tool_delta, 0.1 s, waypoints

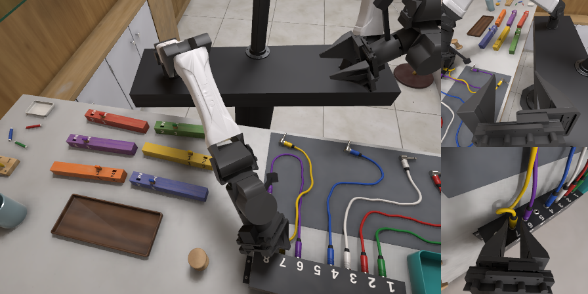R 106 600 117, 38 68 -63, 77 -61 -18, 24. L 241 414 494, -86 50 -8, -11 -3 99, 75. Camera 641, -5 84 54, 100 6 0

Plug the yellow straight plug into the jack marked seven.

R499503488501501500500
